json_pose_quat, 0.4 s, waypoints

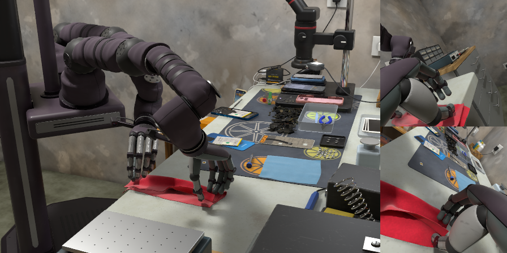R 233 -811 22, 4 3 -100, 85 52 5, 27, tips 15 21 140, 21 63 141, 4 63 141, -12 64 136, -27 66 121. L 93 -669 31, -31 -55 -77, 17 77 -62, 15, tips 15 -27 140, 21 -57 141, 4 -58 141, -13 -58 136, -27 -60 120. Camera -153 -1778 564, 32 88 -34, 94 -35 -3
{"right": {"position": [0.233, -0.811, 0.022], "rotation": [0.011, 0.487, 0.873, 0.022], "gripper": 0.027, "thumb": [0.015, 0.021, 0.140], "index": [0.021, 0.063, 0.141], "middle": [0.004, 0.063, 0.141], "ring": [-0.012, 0.064, 0.136], "little": [-0.027, 0.066, 0.121]}, "left": {"position": [0.093, -0.669, 0.031], "rotation": [0.120, -0.134, -0.932, 0.315], "gripper": 0.015, "thumb": [0.015, -0.027, 0.140], "index": [0.021, -0.057, 0.141], "middle": [0.004, -0.058, 0.141], "ring": [-0.013, -0.058, 0.136], "little": [-0.027, -0.060, 0.120]}}

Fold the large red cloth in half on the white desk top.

{"right": {"position": [0.227, -0.816, 0.022], "rotation": [0.014, 0.503, 0.864, 0.021]}, "left": {"position": [0.091, -0.672, 0.032], "gripper": 0.020, "thumb": [0.015, -0.024, 0.140], "index": [0.021, -0.061, 0.141], "middle": [0.004, -0.061, 0.141], "ring": [-0.013, -0.061, 0.136], "little": [-0.027, -0.064, 0.120]}}
